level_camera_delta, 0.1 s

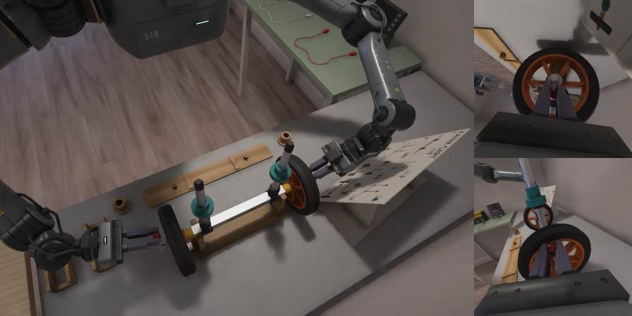R -176 693 203, 95 22 23, 22 4 -97, 16. L 257 737 413, -73 65 -23, 30 0 -95, 16. Base. Camera 885, 4 84 54, 100 -4 0

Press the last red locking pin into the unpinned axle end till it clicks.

R504505498497499495484 L498507503502500499484 B500500500
